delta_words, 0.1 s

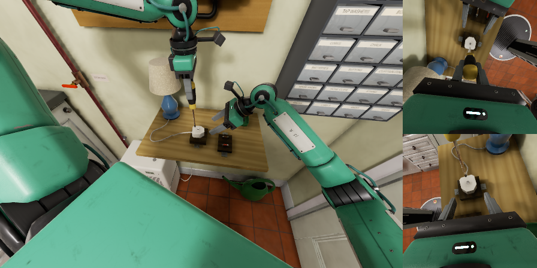R 50 379 388, -68 72 12, 17 0 99, 68. L -37 240 398, 5 100 0, -6 0 -100, 28. Camera 1330, 0 75 67, 100 0 0

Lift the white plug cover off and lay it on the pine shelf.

R left 20 down 8 away 3 ccw 2 tipright 1 open 3 L left 37 up 1 away 3 tipnear 1 tipright 5 close 28
